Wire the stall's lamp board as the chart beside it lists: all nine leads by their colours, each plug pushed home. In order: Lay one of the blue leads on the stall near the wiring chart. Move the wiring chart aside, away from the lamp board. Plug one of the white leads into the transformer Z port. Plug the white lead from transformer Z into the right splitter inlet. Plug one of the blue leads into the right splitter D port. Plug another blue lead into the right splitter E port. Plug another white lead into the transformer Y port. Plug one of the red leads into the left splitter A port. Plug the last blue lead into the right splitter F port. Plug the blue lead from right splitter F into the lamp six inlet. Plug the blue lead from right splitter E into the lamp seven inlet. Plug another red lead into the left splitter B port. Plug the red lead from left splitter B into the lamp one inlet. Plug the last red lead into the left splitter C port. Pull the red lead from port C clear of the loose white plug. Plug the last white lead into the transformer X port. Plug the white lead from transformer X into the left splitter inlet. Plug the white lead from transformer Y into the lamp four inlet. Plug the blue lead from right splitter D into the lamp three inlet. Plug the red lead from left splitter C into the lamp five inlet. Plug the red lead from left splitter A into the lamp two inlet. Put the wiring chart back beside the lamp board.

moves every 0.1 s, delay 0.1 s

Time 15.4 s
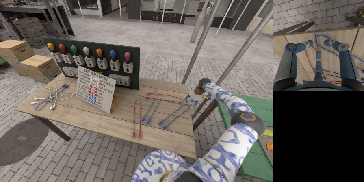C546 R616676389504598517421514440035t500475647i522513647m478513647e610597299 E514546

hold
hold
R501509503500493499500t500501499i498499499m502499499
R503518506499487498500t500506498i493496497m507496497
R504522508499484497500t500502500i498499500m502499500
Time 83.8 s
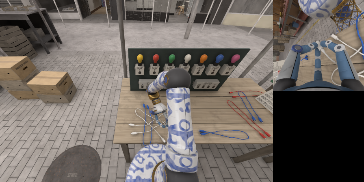C546 R550661330537556426475583550011t500489645i515506647m487504647e539564327 E500546

hold
hold
R498500501500503500500e505502502
R492500502500510500500e509505504
R483499505500520500500e515509506
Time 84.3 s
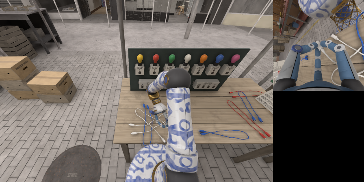C546 R549661331535556425476583551011t500489645i515506647m487504647e541565327 E500546

R473497511500532500500e522512507
R465492519500544500500e531512505
R460483531500554500500e538508500
R459472543500562500500e544500490
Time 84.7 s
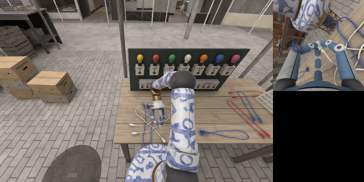C546 R536659336495556418504583556011t500489645i515506647m487504647e552569329 E500546

R463458555500569500500e545487477
R471443566500574501500e541471461
R482430572500576501500e530458448
R494424570500571502500e515452441
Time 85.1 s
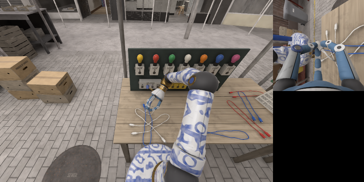C546 R518636365425558468553582522011t500489645i515506647m487504647e566559316 E500546

R504426560500561502500e500455443
R510434548500550501500e489462450
R513444537501540501500e484471459
R513456527501530501500e485479469
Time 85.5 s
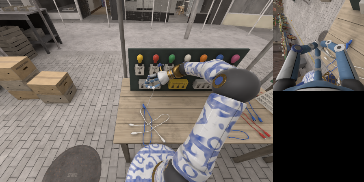C546 R521609388422557527554582481008t500489645i513506646m490504646e564544296 E500546

R510470517501520501500e489487479
R505484509501510500500
R501494503500504500500t500501502i499500502m501500502
hold
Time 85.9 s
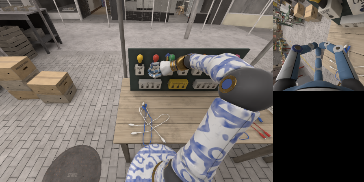C546 R524601393428556541549583472004t500489645i509505645m493504644e561540291 E500546

Rt500502501i498499501m501499501
Rt500505500i496498500m503498500
Rt500505500i495497500m503498500
Rt500505500
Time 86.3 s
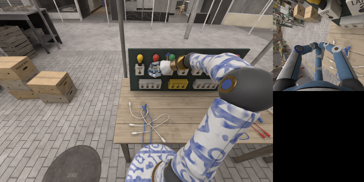C546 R524601393428556541549583472001t500491647i508505647m494504647e561540291 E500546

Rt500504498i495497497m505497497
Rt500506497i493496496m507496496
hold
Rm507496497
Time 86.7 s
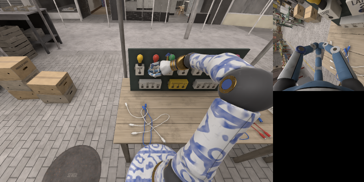C546 R524601393428556541549583472000t500493647i507504647m494504647e561540291 E500546

hold
Rt500502498i496498497m504497497
R500499500t500493500i505503499m495503499
Rt500485499i513507499m486508499
R500499500t500484500i515509500m484509500
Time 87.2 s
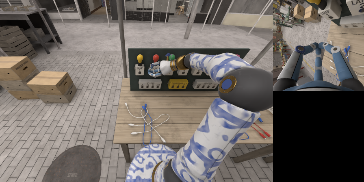C546 R524601393428556541549583472004t500489647i508505646m492504646e561540291 E500546

Rt500488500
hold
hold
R500501501
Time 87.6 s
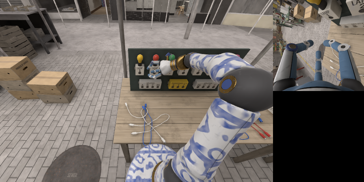C546 R524600393428556541549583472035t500475647i522513647m478512647e561540291 E500546

R498507503499502500500
R494518506496505499500
R489531509493509498500
R484543512492512497500e501507514
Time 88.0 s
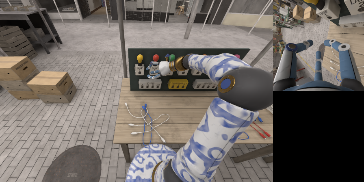C546 R523606395431558542548581466036t500474647i522513647m478513647e560541293 E500546

R480554512490514496500e501509518
R477562509490517495500e497511522
R474567505490519493500e493511524
R471569499491520492500e490513526
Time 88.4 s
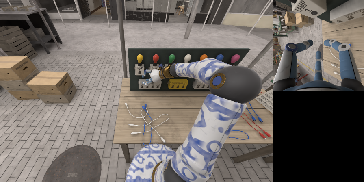C546 R515629399443568547542573446036t500474647i522513647m477513647e560546302 E500546

R470568493494520492500e487515528
R469565486497519492500
R470558480500518492500e479517528
R471549476503516493500e476517526
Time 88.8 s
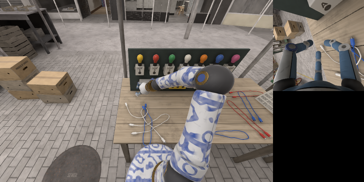C546 R502660395467576555531564430036t500474647i522513647m477513647e555553315 E500546

R471539474505514496500e475518524
R473530473507511498500e474518522
R475521473508509499500e475516518
R478514475508507500500e477515515
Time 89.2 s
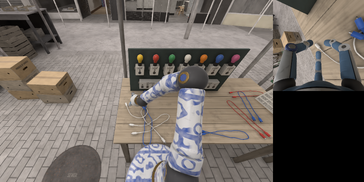C546 R492672387478572565523569431036t500474647i522513647m477513647e545561324 E500546

R482509479507505501500e481513512
R487505483506504502500e485510509
R491503488504502502500
R495501493502501501500
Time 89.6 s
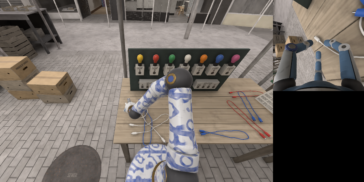C546 R485675378481565574516576437036t500474647i522513647m477513647e539565327 E500546

R498500498
hold
hold
R495508514503497501500
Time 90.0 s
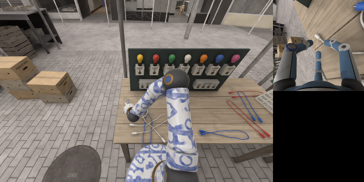C546 R484675378481565574516576437036t500474647i522513647m477513647e538565328 E500546

R490516529506494502500
R488522536507493502500
R489519533507493502500
R493512520505495502500
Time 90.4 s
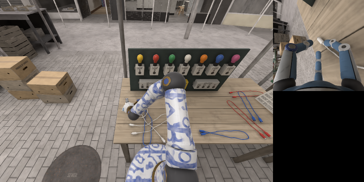C546 R480681389474559577519581445036t500474647i522513647m477513647e540578335 E500546

hold
hold
hold
R500503501
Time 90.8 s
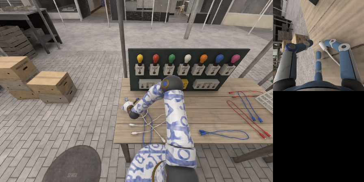C546 R479683392471556578519583448036t500474647i522513647m477513647e540580337 E500546

R500506502500501500500
R500509502
R500510500
R501511500
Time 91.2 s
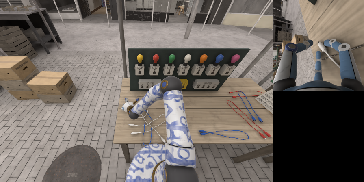C546 R479686393472556578519583448036t500474647i522513647m477513647e540583338 E500546

R501510500
R501508500
R500506501t500506500i496502501m505501501
hold
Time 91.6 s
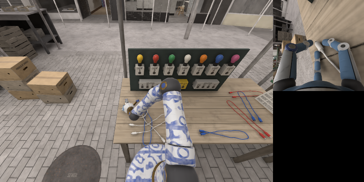C545 R479688393472555578519583448032t500474647i522507645m477507646e540585339 E500546

Rt500506500i495503502m506503501
Rt500506499i495503501m506502500
Rt500506500i495503501m506502501
Rt500505500i494503501m506502501
